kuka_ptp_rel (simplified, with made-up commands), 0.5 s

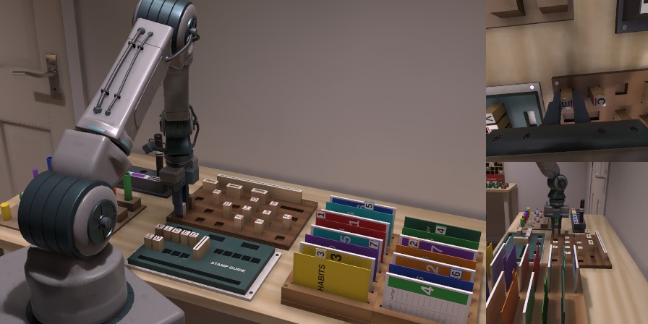R joints -23 49 17 100 -23 34 -59, 490 304 837, 0 0 -100, 92 39 0, 17. Torso joints 559. Base. Camera -271 -719 1532, 63 66 -41, 73 -69 1

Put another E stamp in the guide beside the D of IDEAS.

PTP_REL {A1 1.17, A2 -3.76, A3 1.61, A4 0.56, A5 1.59, A6 3.48, A7 -0.51}
GRIP(9.9)
